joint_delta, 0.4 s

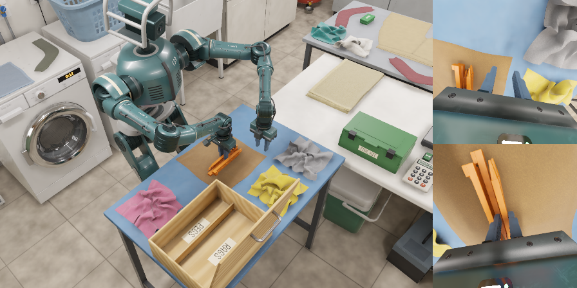R joints 86 2 -111 91 86 -68 3, 374 61 828, 0 1 -100, -100 4 0, 17. L joints 88 38 -103 91 88 -75 -37, 496 181 874, 0 -1 -100, 100 -2 0, 35. Torso joints 398. Base. Camera 1140 -798 2084, -48 51 -72, 75 66 -4

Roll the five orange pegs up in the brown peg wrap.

R529510518516525483495500 L501497501500500499503500 T499 B500500500
